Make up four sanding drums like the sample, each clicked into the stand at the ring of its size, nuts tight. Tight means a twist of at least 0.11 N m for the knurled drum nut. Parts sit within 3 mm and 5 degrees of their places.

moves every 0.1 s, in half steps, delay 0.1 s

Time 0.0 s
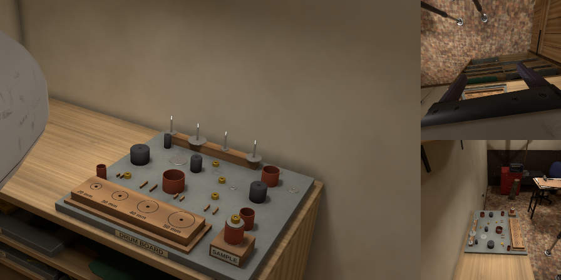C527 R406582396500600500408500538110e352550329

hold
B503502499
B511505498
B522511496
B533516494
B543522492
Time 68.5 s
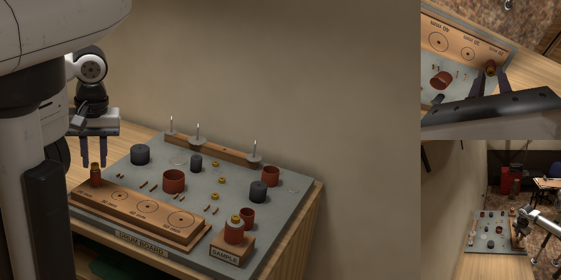C527 R444633477500600500406500465026e361578444

R500500500500382500500
R500500500502382499500
R500502500502382499500
R500500500500382500500
R500500500499382498500
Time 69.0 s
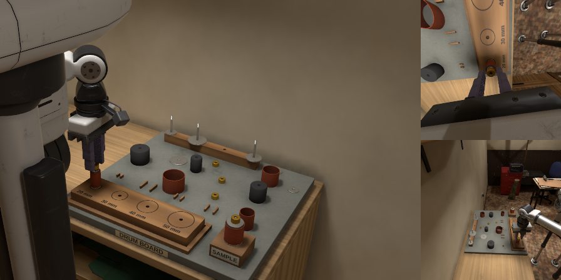C527 R444633477499600500483500401026e361574443

R500500500500382500500
R500500500500382500500
R500500500500382500500e502488499
R500500500502382499500
R500500500502382499500
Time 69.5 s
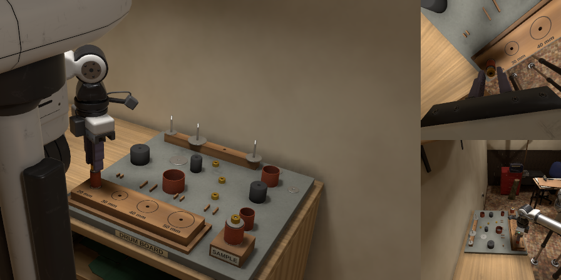C527 R444633477499600500570500428026e362571443

R500500500500384500500
R500502500500382500500
R502502499500382500500
R500500500500382500500e501482497
R500500500502382499500
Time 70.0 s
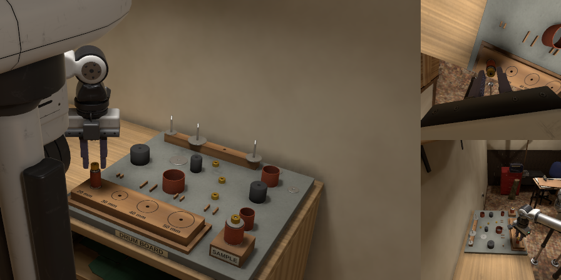C527 R445634477500600500594501534026e362564442

R500500500502382499500
R500500500500382500500
R500500500500386500500
R500500500500400500500e504484498
R500500500500420500500
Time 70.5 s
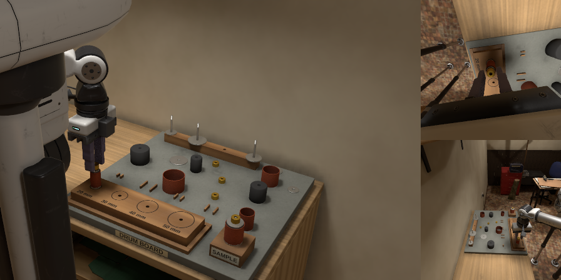C527 R444634477499600500522500597026e364558441

R500500500500452500500
hold
hold
R500500500500500500484
hold
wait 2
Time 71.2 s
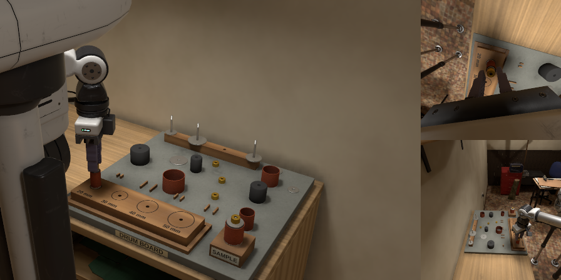C527 R444634477499600500501500600026e364557441

hold
hold
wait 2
R500502500500548500500
R500502500500594500500
R500500500500616500500
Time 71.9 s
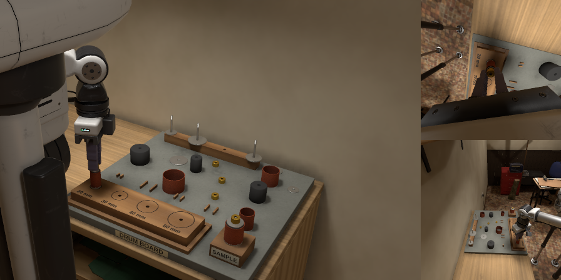C527 R444634477499600500522500598016e363559442

R500500500500618500500
R500500500500618500500e494530502
R500500500500618500500
R500500500500618500500
R500500500500618500500
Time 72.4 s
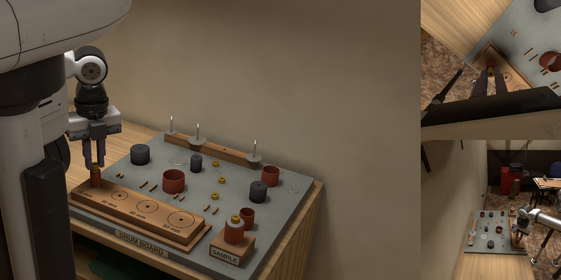C527 R444634477500600500592500540016e362564442

R500500500498618501500
R500500500498618501500
R500500500500618500500
R500500500500618500500
R500500500500618500500e496524502
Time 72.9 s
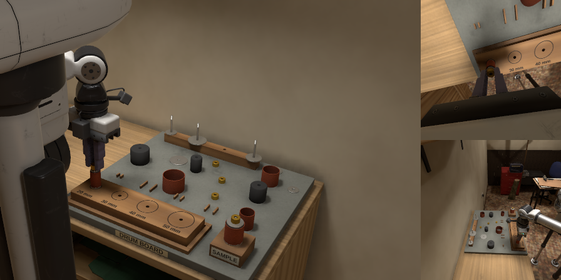C527 R444634477500600500574500433016e361570443

R500500500500618500500
R500500500500618500500
R500500500500618500500
R500500500500618500500
R500500500500618500500
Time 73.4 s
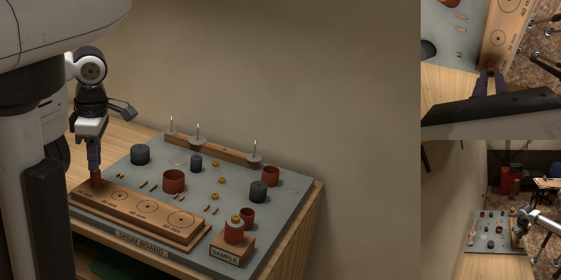C527 R444634477500600500479500402016e361575443

R500500500501618502500
R500500500501618502500
R500500500500618500500
R500500500500618500500
R500500500500618500500e501518502
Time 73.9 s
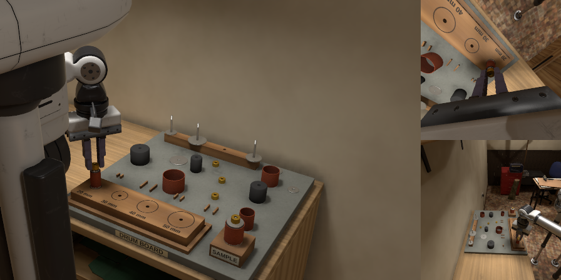C527 R444634477500600500405500469016e361578443

R500502500501618502500
R500502500501618502500
R500502500500614500500
R500502500498600501500
R500502500500578500510
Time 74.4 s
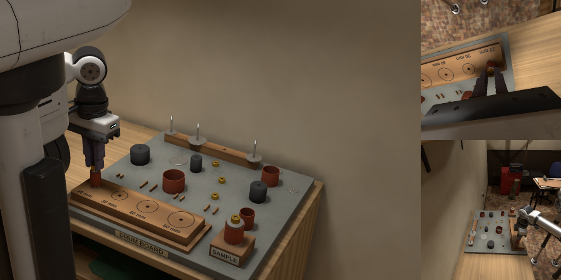C527 R444634477500600500424500565016e361581444

R500500500501548502500
R500500500500514500500
R500500500500462500500e500500500
R500500500500412500500
R500500500500388500500
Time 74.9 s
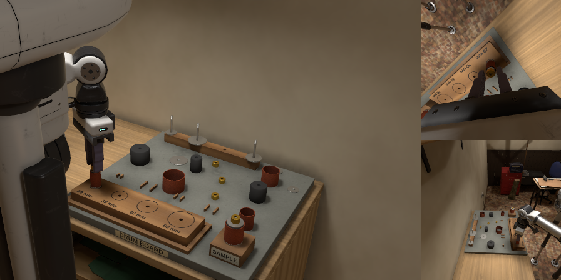C527 R444634477500600500431500572026e361581444

R500500500500382500500e500490500
R498500501500382500500
R500500500500382500500
R500500500500382500500
R500500500502382499500
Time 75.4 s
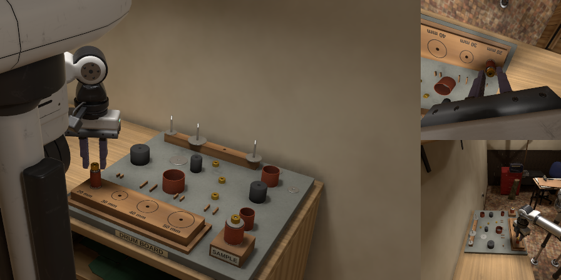C527 R444634477499600500401499487026e361579444

R500500500502382499500e499496498
R500500500499382498500
R500500500499382498500
R500500500500382500500
R500500500500382500500
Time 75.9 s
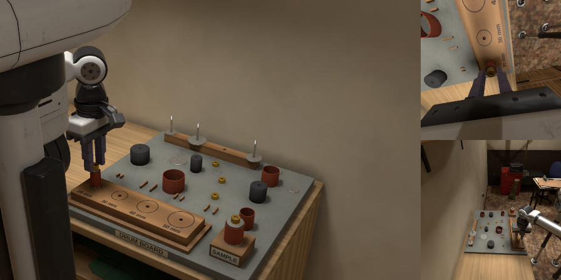C527 R444634477500600500471500404026e361575443

R500500500500382500500
R500500500500382500500
R502500499502382499500
R500500500502382499500e501488497
R500500500500382500500
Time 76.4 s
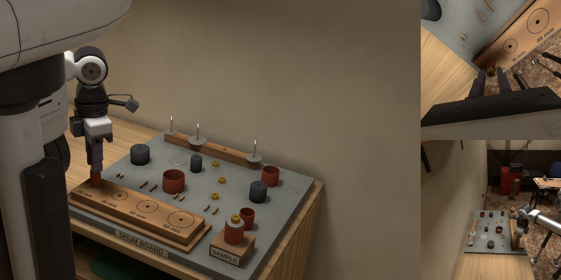C527 R445634477500600500569501427026e362570443

R500500500500382500500
R500500500500382500500
R500500500502382499500
R500500500500382500500
R500500500500382500500e504482498
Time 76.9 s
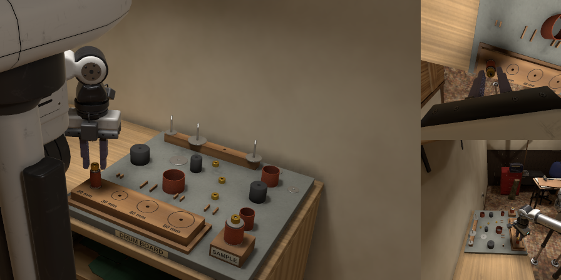C527 R444634477500600500599500513026e362566442

R500500500500382500500
R500500500500382500500
R500500500502386499500
R500500500500400500500
R499500498500420500500e501488497
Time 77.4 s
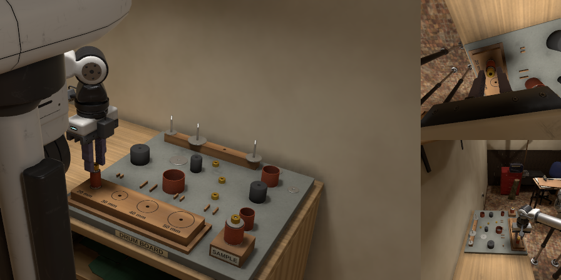C527 R444634477499600500531500595026e364559442

R500500500500454500500
R500500500500482500500
hold
R500500500500500500483
hold
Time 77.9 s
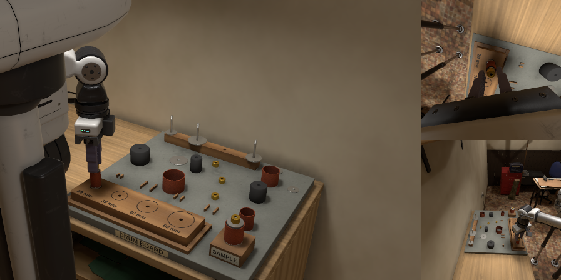C527 R444634477499600500502500600026e364558442

hold
hold
hold
hold
R500500500500546500500
R500500500500594500500
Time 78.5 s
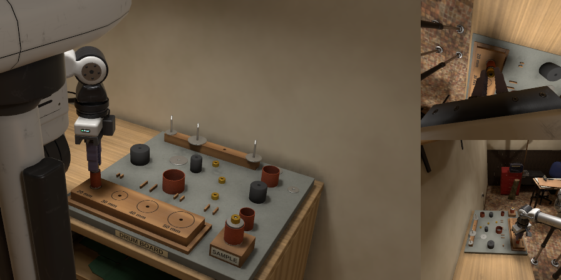C527 R444634477500600500505500600017e364559442

R500500500500616500500
R500500500500618500500
R500500500500618500500
R500500500500618500500e494528502
R500500500500618500500
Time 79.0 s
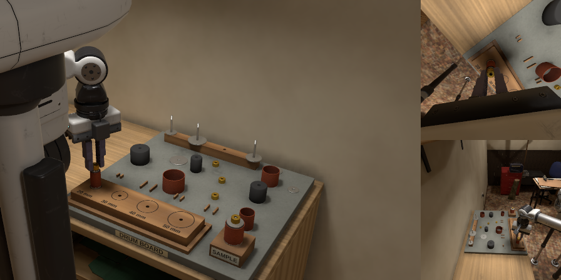C527 R444634477500600500588500548016e362565442

R500500500500618500500
R500500500500618500500
R500500500500618500500
R500500500500618500500
R500500500500618500500e499524503
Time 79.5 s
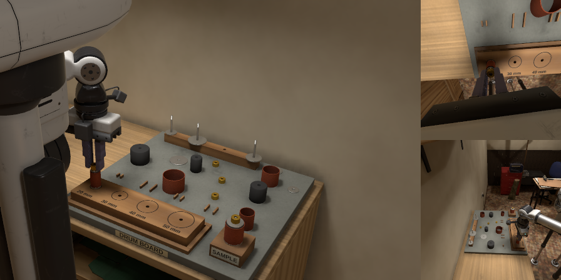C527 R444634477500600500591500458016e361569442

R500500500501618502500
R500500500501618502500
R500500500498618501500
R500500500498618501500
R500500500500618500500
